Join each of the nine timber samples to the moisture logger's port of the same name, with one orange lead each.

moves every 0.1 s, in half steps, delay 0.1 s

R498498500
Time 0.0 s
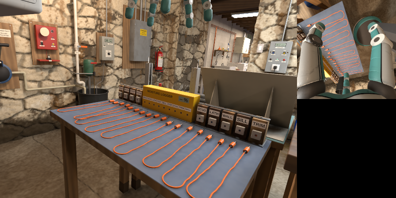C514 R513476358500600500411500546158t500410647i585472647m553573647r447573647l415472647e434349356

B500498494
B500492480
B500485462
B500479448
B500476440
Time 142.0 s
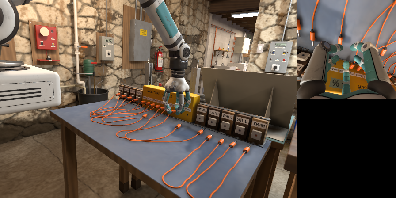C514 R538557437502600503467498595044t500470647i529491647m517525647r482524647l472491646e473430387

R511498486498482501500
hold
hold
hold
R494512492
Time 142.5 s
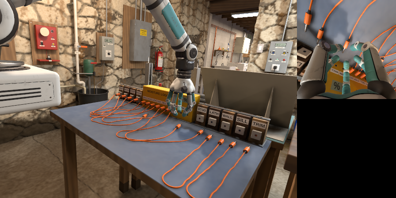C514 R541557433499600500452499588044t500470647i529491647m517525647r482524647l472491646e476432386

R488526483
R482542473
R478550470
R481548475
R488536483
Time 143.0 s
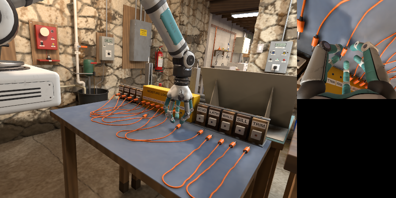C514 R538565429499600500452499588044t500470647i528491647m517525647r482524647l472491646e477433386

R494526490
R499520498
R500512500
R500508500t500502500i498500500m499498500r501498500l501501500
Rt500505500i495502500m497495500r504496500l504502500
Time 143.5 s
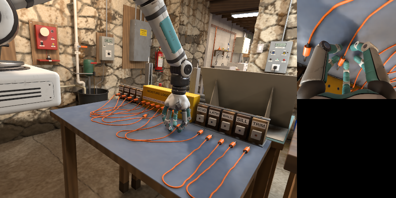C514 R536573427500600500452499588044t500470647i528491647m517525647r482524647l472491646e479436387

Rt500509500i492503500m494492500r505493500l507503500
R499504498t500510500i490503500m493490500r507491500l510503500
Rt500511500i489503500m493490500r507490500l511503500
Rt500505500i495501499m497496499r503495499l502501499
R495506495498502500500t500505498i493502496m495494496r505492496l508504496
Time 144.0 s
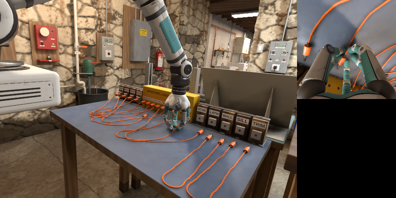C514 R537573427500600501452499588023t500481647i519494647m511515647r488518648l479492648e479436387

Rt500507496i489504494m493491494r507488493l512506493
R497504495l512506495
Ri492502497m497495498
Rt500504498m499498499
hold
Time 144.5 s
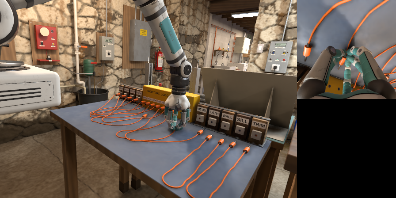C514 R537573427501600500453500588009t500487645i514496645m504506642r494516646l483492646e479436387

hold
R497486497
R499468496r502490496
R515448489502504499500
R532444479502508499500
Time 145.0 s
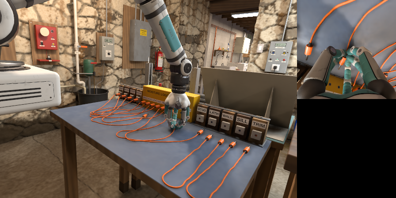C514 R537570427500600500453500588008t500487645i514496646m504505642r494516646l483492646e478434386

R549462475505512497500
R556488478505514497500
R550508495505514497500
R537516511505512497500
R523514514503510497500
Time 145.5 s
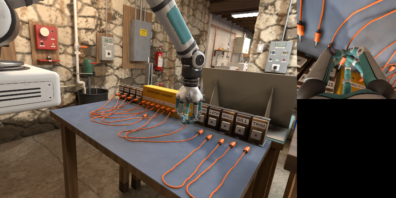C514 R548564423503600504462498593008t500488645i514496646m504505642r495516646l483492646e480434381

R514508509
R505504505500502498500
hold
hold
hold
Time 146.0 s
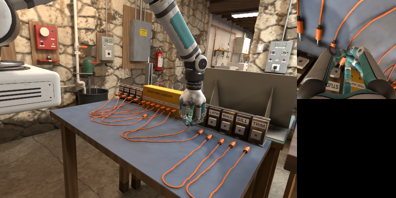C514 R552566425505600505467497594008t500488645i514496646m504505642r495516646l483492646e482438383

R503494505498502501500
R508492510494504507500
R510492511492506508500
R508492508492506506500
R508494510497504503500
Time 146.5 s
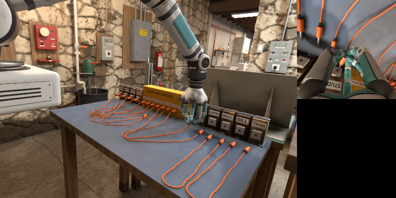C514 R554565427500600500470500595008t500488645i514496646m504505642r495516646l483492646e483441384

R508498510500502502500
R510498511
R510496511
R508496510
R508496508
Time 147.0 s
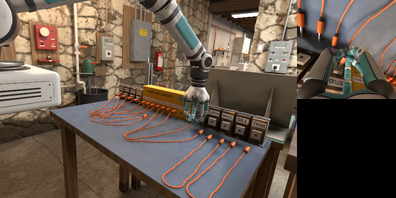C514 R556565430499600499471500596008t500488645i514496646m504505642r495516646l483492646e485444386

R508496508
R510496509
R508498508
hold
hold
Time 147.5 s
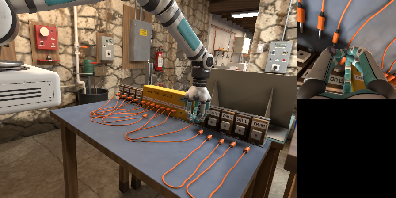C514 R558565432499600499471501596007t500488645i515496646m505505642r496515645l485491646e486447387

hold
R499496498t500502499i493502496m500502501r501493497l506506496
R497494497t500497500i498500498m503506502r498497499l502504498
R499486498t500492502i504498500m507511504r494502501l496502500
R497476497500498498500t500491502i506497500m508512504r493503500l495501500
R492476490508490492500i506497501r493503501l495502500
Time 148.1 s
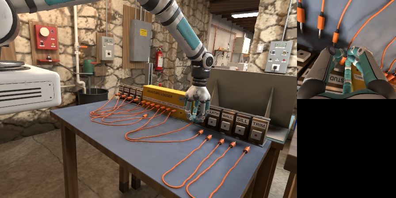C514 R558564432499600499471500596013t500485645i516496646m507509643r494516646l483492646e485446387

R486486482513480487500r495502501l497500501
R485502478516478483500
R488514483514480485500t500502500i499500500m499499500r500498500l501500500
R493524488508488492500t500505500i495502500m497496500r503496500l505501500
R497526495i492503500m495493500r503496500
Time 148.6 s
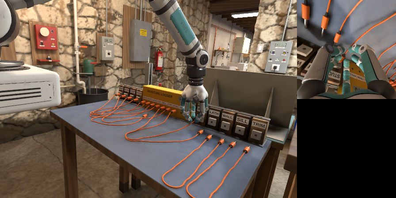C514 R556562429510599510457495590028t500479646i521493646m513518646r487518647l479493647e481436382

R499518498t500505500i495502500m497496500r503496500l505502500
Rt500505500i495502500m497496500r503495500l505502500
R500496500i496501500m498497500r503495500l505502500
R500494500t500502499i495501498m498497499r502496498l504502498
R503494503t500506497i489503494m494492495r506491494l510504494
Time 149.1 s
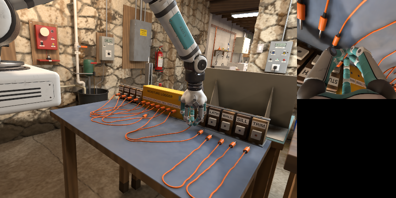C514 R555566428510599512455494589013t500487647i515495648m509511647r491513648l485495648e482437382

R507494506t500509495i484505491m491489492r509487491l515506491
R508496510t500510495i483506490m491489492r509486491l516506491
R511496513t500507496
R515494516l512507492
R518494519r505488492
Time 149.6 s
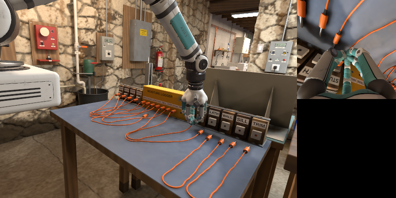C514 R556566430509599511456494589003t500490645i512496646m506505644r496510645l490494645e483439383

R520494521
R522494522
R520494519
R520492519
hold
